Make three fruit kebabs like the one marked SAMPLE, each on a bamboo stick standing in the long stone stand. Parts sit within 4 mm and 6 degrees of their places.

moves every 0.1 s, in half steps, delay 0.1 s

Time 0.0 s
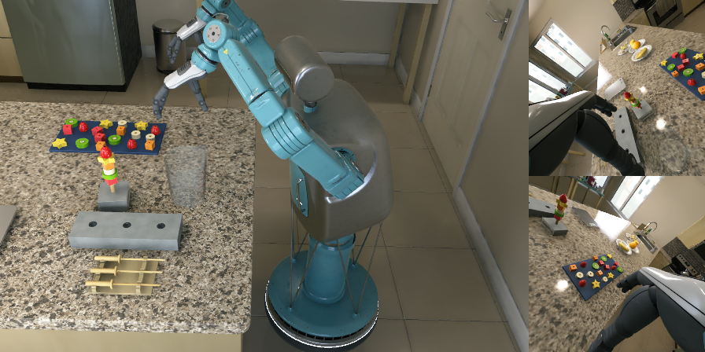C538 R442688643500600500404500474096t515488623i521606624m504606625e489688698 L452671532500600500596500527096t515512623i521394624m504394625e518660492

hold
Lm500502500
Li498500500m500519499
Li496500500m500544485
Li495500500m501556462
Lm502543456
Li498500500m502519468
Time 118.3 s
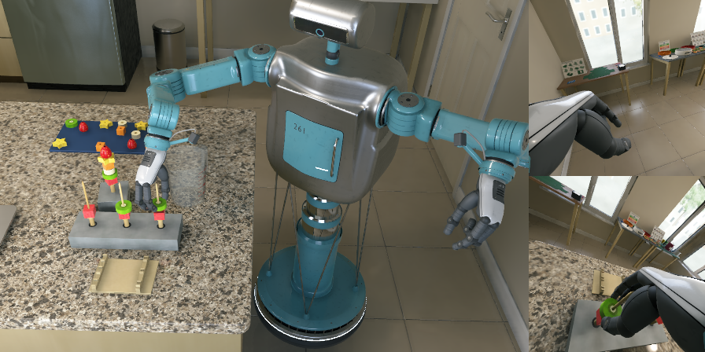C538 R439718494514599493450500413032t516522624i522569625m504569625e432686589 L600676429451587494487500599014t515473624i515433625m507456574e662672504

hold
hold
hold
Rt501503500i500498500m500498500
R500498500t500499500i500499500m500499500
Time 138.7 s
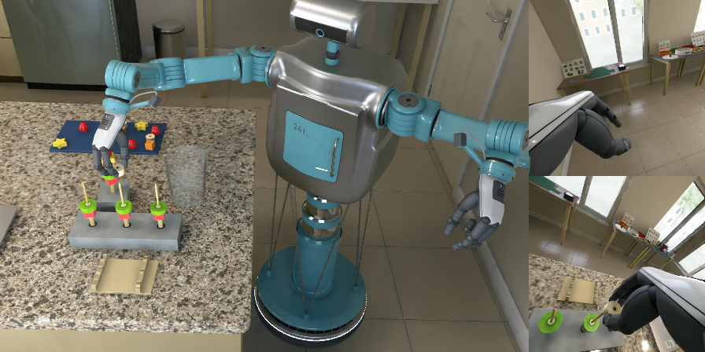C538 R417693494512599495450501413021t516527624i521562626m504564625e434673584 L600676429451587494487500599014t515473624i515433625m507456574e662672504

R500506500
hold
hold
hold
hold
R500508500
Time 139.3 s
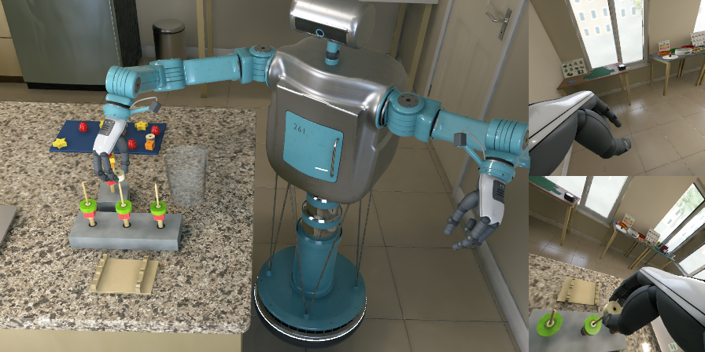C538 R417695493512599493451500413021t516527624i521562625m504563625e434674584 L600676429451587494487500599014t515473624i515433625m507456574e662672504

R502518499
R500520500
R500516500
hold
hold
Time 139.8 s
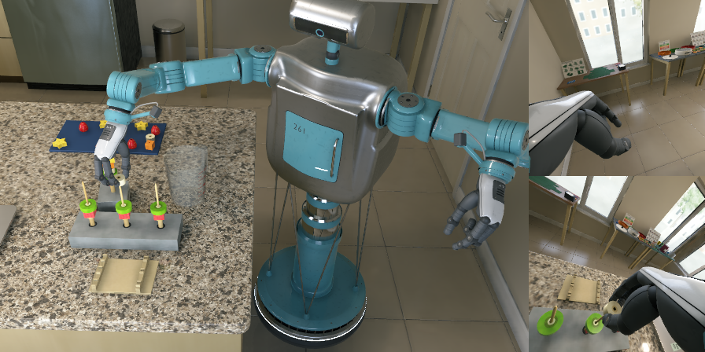C538 R417699493512599493451500413021t516527624i521562625m504563625e433676585 L600676429451587494487500599014t515473624i515433625m507456574e662672504

hold
R500524500
R500550500
R500570500
R500572500
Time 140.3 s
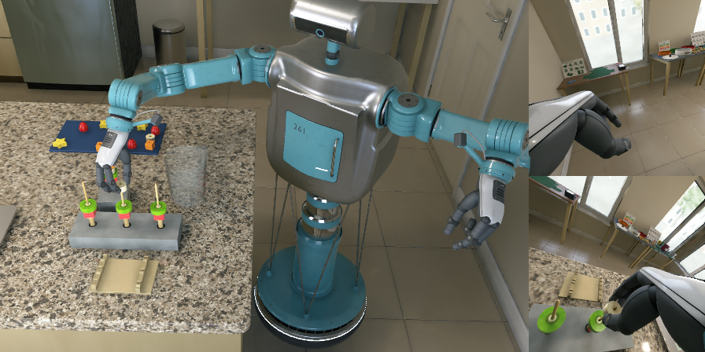C538 R417705493512599493451500413021t516527624i521562625m504563625e433679586 L600676429451587494487500599014t515473624i515433625m507456574e662672504

R500558500
R500538500
R500518500t500508499
hold
hold
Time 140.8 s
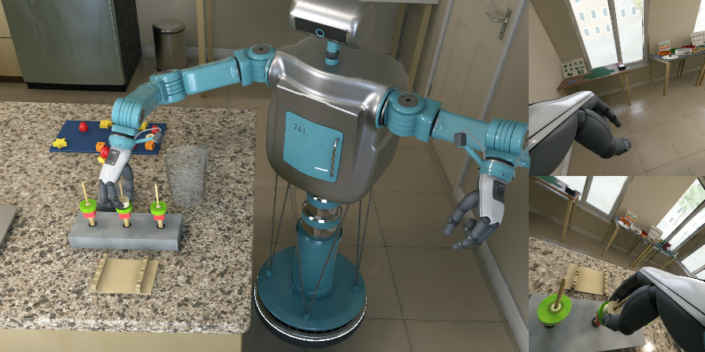C538 R417716493512599493451500413021t515527624i521562625m504563625e433686588 L600676429451587494487500599014t515473624i515433625m507456574e662672504

hold
Rt501506499i500496499m500499500
R500498500t500502500i500499500
R500496500t500499500i500501500m500501500
R500492500t500499500i500501500m500501500
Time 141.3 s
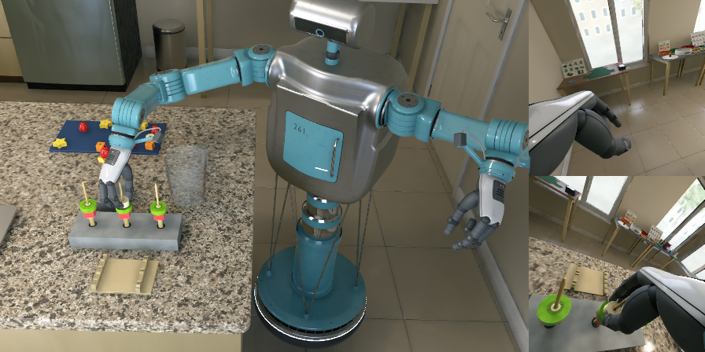C538 R417716493512599493451500413022t515526625i521562626m504564625e433686588 L600676429451587494487500599014t515473624i515433625m507456574e662672504

R500470500t500498500i500502500m500502500
R500442500t500498500i500502500m500503500
R501414502t500495500i500507500m500506500
R499402509500502500500t500490500i500513500m500511500e502446493
R498408533500504500500t500487500i500516500m500514500
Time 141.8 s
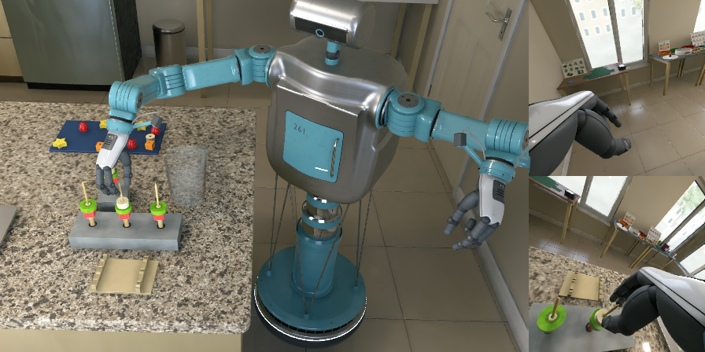C538 R417702494512599493451500413031t515522625i521567626m504569625e433680586 L600676429451587494487500599014t515473624i515433625m507456574e662672504

R496424562500508500500t500491500
R494446588500512500500
R492466602500514500500
R493484608500514500500m500501500
R494496612500514500500
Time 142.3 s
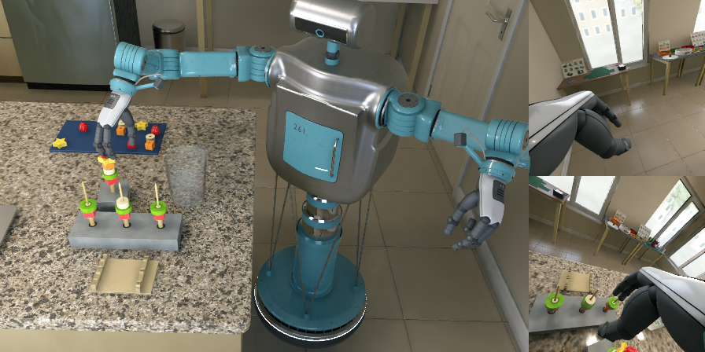C538 R416687513511599491443499418055t515511625i521581626m504581625e429674599 L600676429451587494487500599014t515473624i515433625m507456574e662672504

R492504612501514497500
R492508612501514497500e499502608
R493516610502514499500
R493520610502516499500
R493524608502516499500
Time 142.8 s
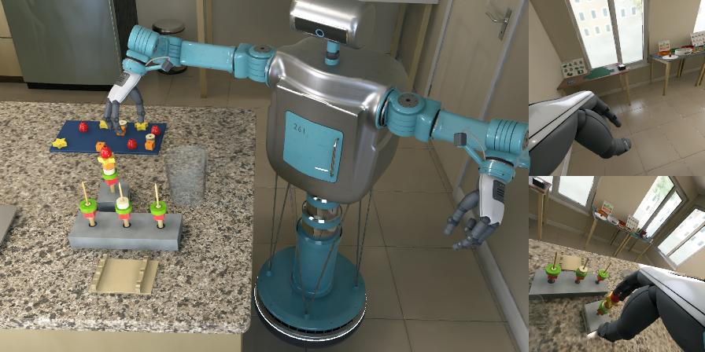C538 R414689542510599490432499426056t515511625i521581626m504582625e427675627 L600676429451587494487500599014t515473624i515433625m507456574e662672504

R493526608501514497500
R494530605500514500500
R494536605500514500500
R495542603502514499500
R494546601501512497500
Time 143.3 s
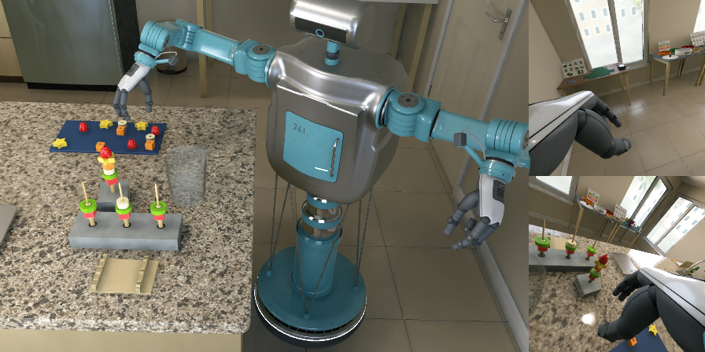C538 R413697570508599489423499436056t515511625i521581626m504582625e438674657 L600676429451587494487500599014t515473624i515433625m507456574e662672504

R493550597499512498500e578488584
R491556594500512500500e581488576
R494566588500512500500e578490562
R495574581502512499500e572490552
R495582571502510499500e558496538
